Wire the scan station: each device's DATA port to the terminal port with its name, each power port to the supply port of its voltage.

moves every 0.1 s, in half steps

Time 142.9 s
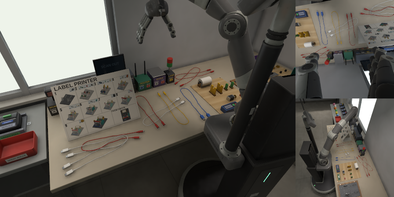C539 R509591493500600500402500478152t500408676i530590678m500590678r470590678e585565446

Rt500501500i500499500m500499500r500499500
R498484500500502500500t500509500i500491500m500491500r500491500
R496462499500506500500t500512500i500488500m500488500r500488500
R475478489500520500500t500511499i500489499m500489499r500489499
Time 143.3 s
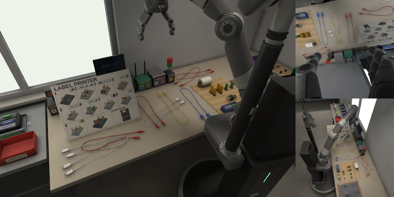C539 R508586493499600500402499482139t500417677i530580679m500580679r470580679e582566447

R445520476500538500500t500508499i500490499m500490499r500490499e455518494
R427550470500548498500t500507500i500489500m500489500r500489500
R425558468500548500500t500507500i500488500m500488500r500488500
R428556472500548502500t500507500i500488500m500488500r500488500
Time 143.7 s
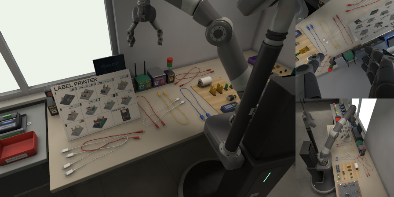C539 R493597486500600500402500518117t500426676i530566678m500566678r470566678e572570446

R427554470500548502500t500507500i500488500m500488500r500488500
R425556470500546502500t500508499i500488500m500488500r500488500
R430554473500546502500t500509499i500488500m500488500r500488500
R450538481500536502500t500509499i500488500m500488500r500488500
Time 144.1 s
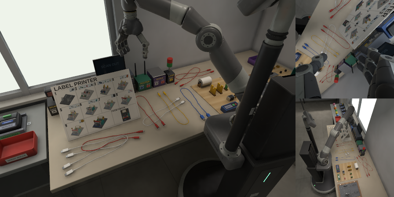C539 R477609480501600500414500551094t500435676i530552678m500552678r470552678e562577445

R477516491t500510500i500488500m500488500r500488500
Rt500511500i500488500m500488500r500488500
Rt500511500i500488500m500488500r500488500
Rt500511500i500488500m500488500r500488500
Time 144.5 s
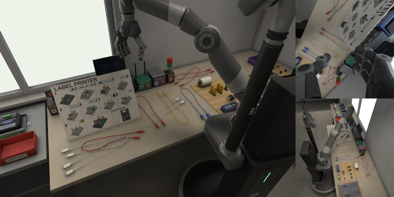C539 R476610480500600500416500554069t500446676i530538678m500538678r470538678e561578445

Rt500512500i500488500m500488500r500488500
Rt500512500i500489500m500489500r500489500
Rt500512500i500495500m500495500r500495500
Rt500512500i500496500m500496500r500496500
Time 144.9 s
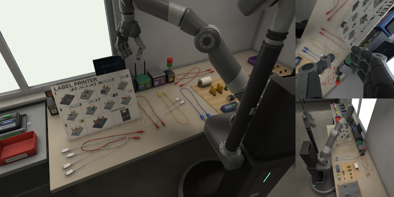C539 R476610480500600500416500554045t500459676i530527678m500527678r470527678e561578445

Rt500512500e502492501
Rt500512500e507484503
Rt500506498i500496499m500496499r500496499e509476502
R500502502t500501500i500499500m500499500r500499500e511472502
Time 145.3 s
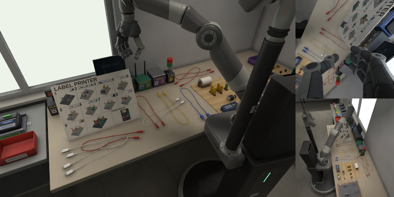C539 R476610480500600500416500553031t500470675i530524678m500524678r470524678e562575445

R500502502t500505499i500498499m500498499r500498499e513466501
Rt500514496i500494498m500494498r500494498e513462501
R500500500500500500500t500500501i500501500m500501500r500501500e515458501
R500500500t500499501i500503501m500503501r500503501e513454501
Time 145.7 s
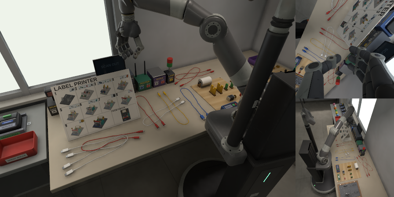C539 R476610480500600500416500554023t500476674i530522677m500522677r470522677e565567446

Rt500495502e513452503
Re513452503
Re513452501
Re511452502
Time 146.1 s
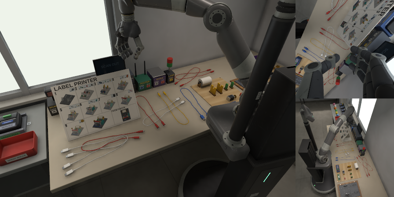C539 R476610480500600500416500554029t500473675i530525678m500525678r470525678e567556446

Re509454502
Re507456503
Re507456503
Re505456503
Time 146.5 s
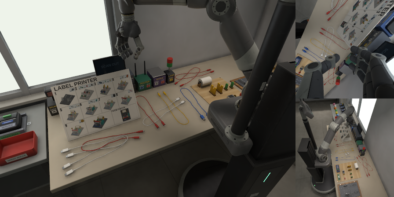C539 R476610480500600500416500554029t500473675i530525678m500525678r470525678e569546447

Re505456503
Re503458503
Re503462503
R502498500e503468503
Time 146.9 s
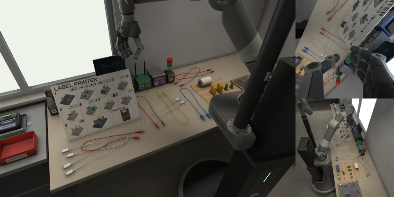C539 R476610480500600500416500554029t500473675i530525678m500525678r470525678e569537447

Re501472504
Re500474502
R500498500e499478502
Re499484502
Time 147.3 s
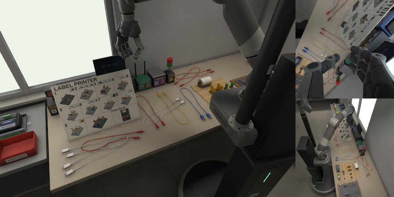C539 R476610480500600500416500554029t500473675i530525678m500525678r470525678e569532448

R500498500
Re500492500
hold
hold
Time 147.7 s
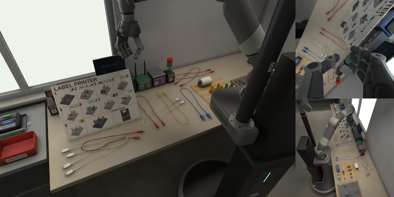C539 R476610480500600500416500554029t500473675i530525678m500525678r470525678e569530448

hold
hold
hold
B508500506
B522500516
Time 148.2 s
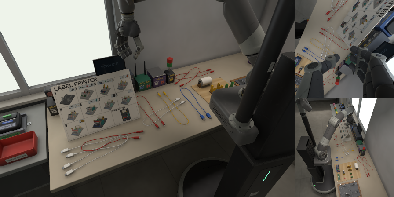C539 R475609479500600500415500553029t500473675i530525678m500525678r470525678e568530449

B537501528
R497504505 B547502536
B553502540
B552502538
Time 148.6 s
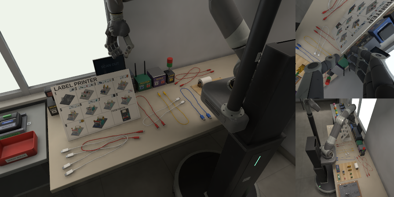C539 R460610483500600500410500543029t500473675i530525678m500525678r470525678e558530462

B545501534
B534501525
B519500515
R504496499
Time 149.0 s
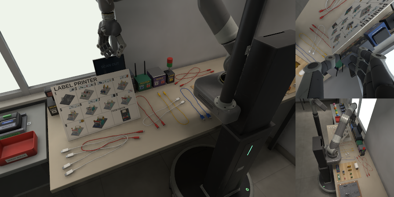C539 R452610485500600500407500537029t500473675i530525678m500525678r470525678e549530472

R504496499
hold
hold
hold
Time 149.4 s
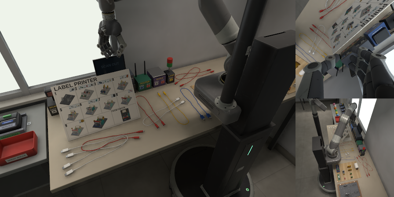C539 R452610485500600500407500537029t500473675i530525678m500525678r470525678e550530472

hold
hold
hold
R495476497500506500500
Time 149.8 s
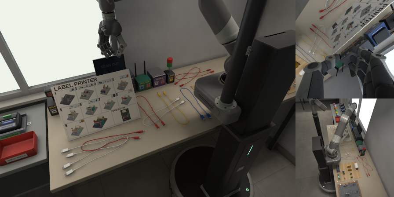C539 R452609485500600500407500538029t500473675i530525678m500525678r470525678e550530472

R485458489500516500500
R459484473500534500500
R430526457500550500500
R416548450500556500500
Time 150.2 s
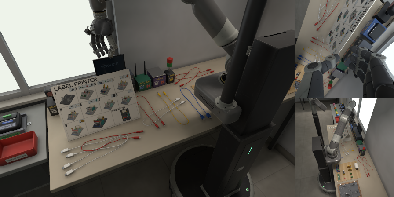C539 R441609478500600500422500563029t500473675i530525678m500525678r470525678e542536469

R416548448500556500500
R421544451500556502500
R426546454500554502500
R447550467500540502500
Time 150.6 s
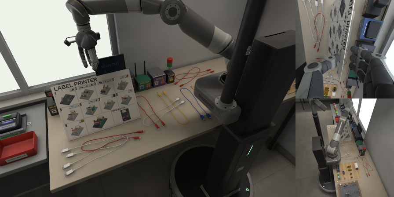C539 R424619468501600500454500589029t500473675i530525678m500525678r470525678e524553462

R476548483500524502500
R495526497500512502500
R500508502
hold
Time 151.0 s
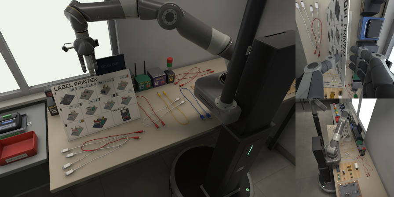C539 R422624467500600500461500592029t500473675i530525678m500525678r470525678e521558460

hold
hold
hold
hold
hold
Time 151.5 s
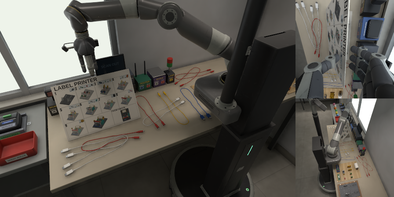C539 R422624467500600500461500592029t500473675i530525678m500525678r470525678e521558460

R502498501
hold
hold
R500500500
R497508497t500504500i500495500m500495500r500495500
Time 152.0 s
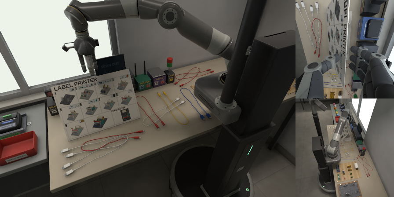C539 R423624467500600500461500592029t500473675i530525678m500525678r470525678e521557461

R490524492500498500500
R487536489
R492540494t500504499i500498499m500498499r500498499
R500538498t500501500i500499500m500499500r500499500
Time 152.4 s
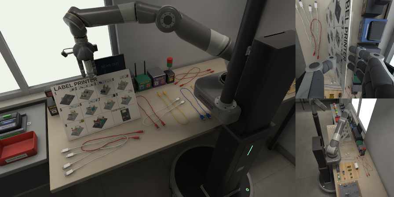C539 R421631465500600500460500592021t500476675i530521678m500521678r470521678e519561460

R500534500t500505498i500497499m500497499r500497499
R500528500t500510497i500494499m500494499r500494499
R500514500t500513495i500493498m500493498r500493498
Rt500497502i500502501m500502501r500502501
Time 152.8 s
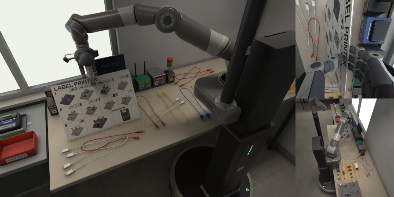C539 R420637465500600500460500592008t500484673i530516677m500516677r470516677e519561461

hold
Rt500497504i500498502m500498502r500498502
R500500500i500496501m500496501r500496501
Rt500504501i500495500m500495500r500495500
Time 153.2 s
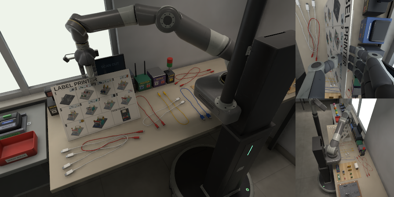C539 R420637465500600500460500592011t500481676i530516679m500516679r470516679e519561461

Rt500505500i500494500m500494500r500494500
Rt500506500i500494500m500494500r500494500
Rt500506500i500494500m500494500r500494500
Rt500501499i500498499m500498499r500498499
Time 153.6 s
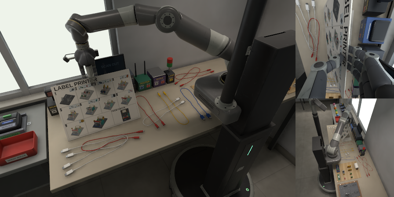C539 R420637465500600500460500592002t500486677i530511679m500511679r470511679e519561461

Rt500508496i500495497m500495497r500495497
Rt500517491i500491495m500491495r500491495
Rt500524487i500487494m500487494r500487494
Rt500523488
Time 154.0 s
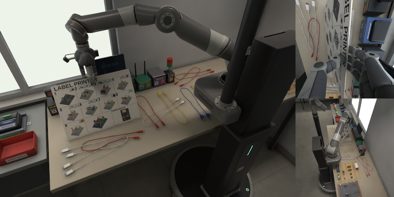C539 R420637465500600500460500592000t500487675i530510678m500510678r470510678e519561461

Rt500522489
hold
hold
R513482474
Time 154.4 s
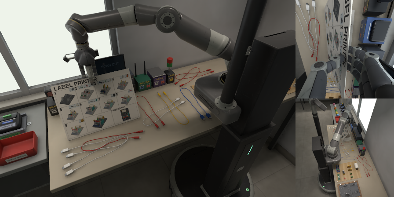C539 R421637465500600500460500592000t500488675i530510678m500510678r470510678e519561461

R523464449
R529456438
R527454440
R526454443
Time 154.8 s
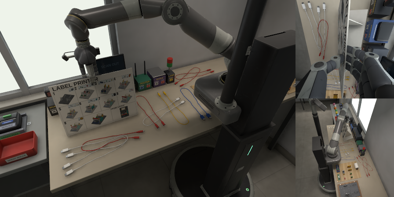C539 R426628452500600500460500592000t500488675i530508677m500508677r470508677e524552456

R524448445
R519428457
R516410472i500491496m500490496r500490496
R522406472
